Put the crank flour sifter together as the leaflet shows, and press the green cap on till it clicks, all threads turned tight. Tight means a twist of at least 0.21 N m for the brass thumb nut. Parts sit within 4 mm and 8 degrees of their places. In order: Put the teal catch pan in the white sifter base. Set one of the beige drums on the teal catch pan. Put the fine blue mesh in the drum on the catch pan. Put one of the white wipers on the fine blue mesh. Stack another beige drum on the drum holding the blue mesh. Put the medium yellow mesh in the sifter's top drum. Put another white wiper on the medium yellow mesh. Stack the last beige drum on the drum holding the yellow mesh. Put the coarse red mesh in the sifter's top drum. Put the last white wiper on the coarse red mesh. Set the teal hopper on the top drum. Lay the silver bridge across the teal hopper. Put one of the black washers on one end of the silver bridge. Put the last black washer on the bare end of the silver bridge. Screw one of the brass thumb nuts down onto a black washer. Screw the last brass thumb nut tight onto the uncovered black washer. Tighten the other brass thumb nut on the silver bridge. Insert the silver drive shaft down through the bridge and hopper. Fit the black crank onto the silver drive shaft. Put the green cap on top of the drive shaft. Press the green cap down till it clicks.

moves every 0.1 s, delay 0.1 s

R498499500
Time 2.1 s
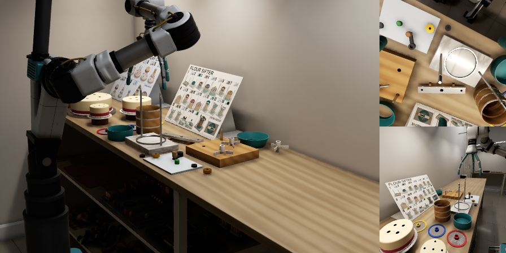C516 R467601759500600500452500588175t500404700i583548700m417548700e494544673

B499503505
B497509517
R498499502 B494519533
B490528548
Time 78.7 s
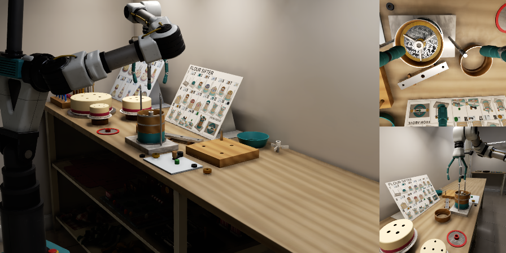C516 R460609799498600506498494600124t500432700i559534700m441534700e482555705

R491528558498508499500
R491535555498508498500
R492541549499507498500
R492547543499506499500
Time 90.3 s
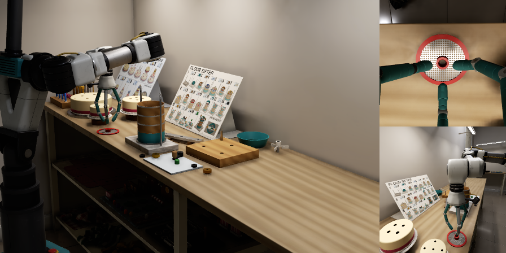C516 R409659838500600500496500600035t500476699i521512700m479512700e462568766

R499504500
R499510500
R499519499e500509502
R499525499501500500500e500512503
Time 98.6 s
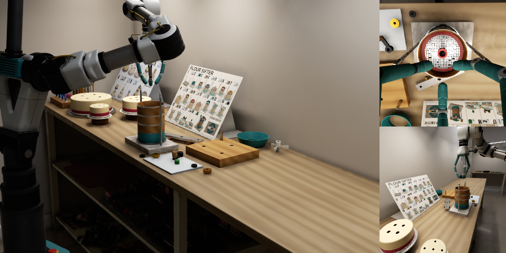C516 R463605784500600501496499600034t500476700i520512700m480511700e481555697

hold
B501500499
B506494492
B515482480
B524469467
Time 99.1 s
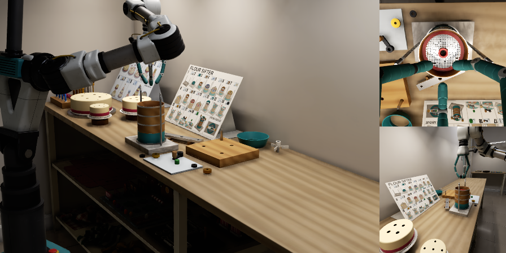C516 R464605784501600500497500600034t500476700i520512700m480511700e482555696

R505501496 B530460458
B533456453
B533458454
B528465461
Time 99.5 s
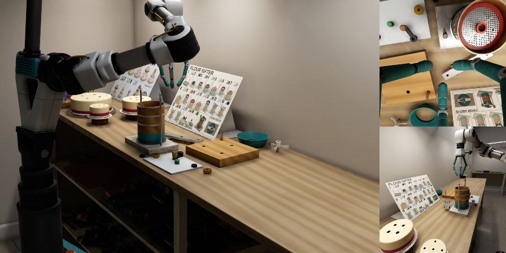C516 R490605768501600500508500600034t500476700i520512700m480511700e497555678

B520476473
B509490486
hold
hold
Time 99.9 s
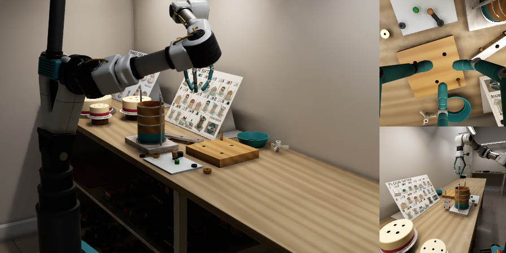C516 R509606753500600501517499599034t500476700i520512700m480512700e508554666

hold
hold
hold
hold
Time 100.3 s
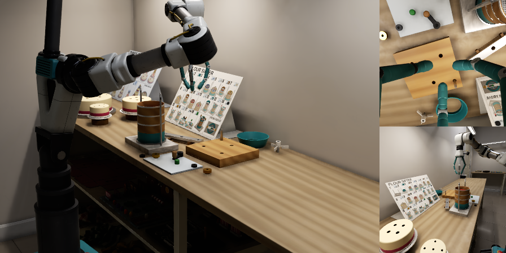C516 R505605756501600500517500599034t500476700i520512700m480512700e507554668

hold
hold
hold
hold
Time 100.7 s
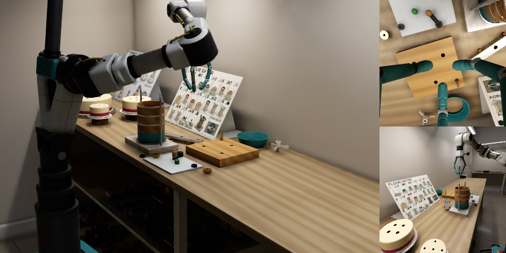C516 R507605755500600500517499599034t500476700i520512700m480512700e507555666

R500493500
R504490501t500502499i498499499m502499499
R517495503500502500500t500501500i499499500m501500500
R531506505500504500500t500501500
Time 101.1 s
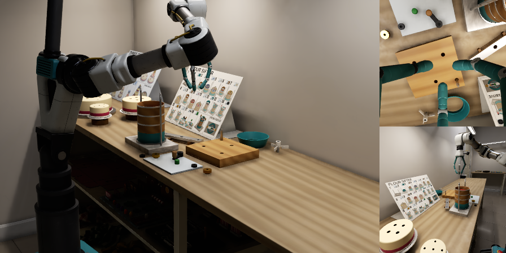C516 R507604755501600500517500599033t500477700i520512699m480511699e507554666

R545518506500506500500
R553525507500506500500
R556529507500506499500e507516509
R556530508500506499500e507513513
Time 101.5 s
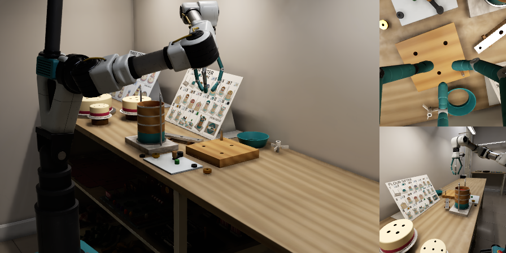C516 R521608757500600500522500597032t500478700i519511700m481511700e509558669

R556530508500507499500e506511514
R556530508500507499500
R557530507500507499500
R557530507500506499500
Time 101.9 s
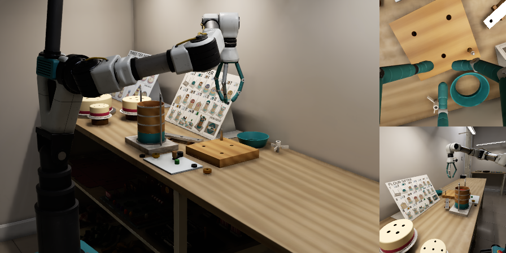C516 R540619759499600500530500595032t500478700i519511700m481511700e511561674

R557530507500506499500
R556530508500506498500
R556530508500507498500
R556529508500507498500e504514544
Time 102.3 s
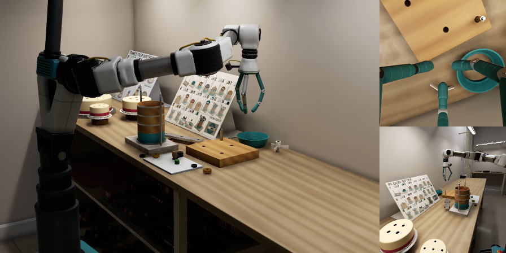C516 R560630762499600500537501593032t500478700i519511700m481511700e513566683

R556529508500507499500e500513551
R555529508500506499500
R548531507500505498500
R538532505500504498500
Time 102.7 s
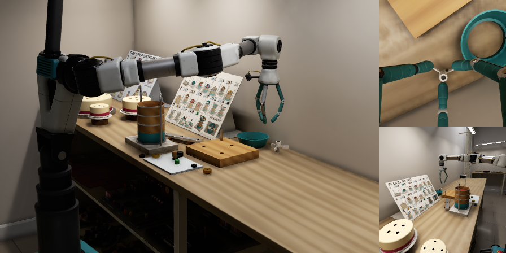C516 R580640764499600500544501590032t500478700i519511700m481511700e514571700

R523528503500503498500
R509521501
R501512500
hold
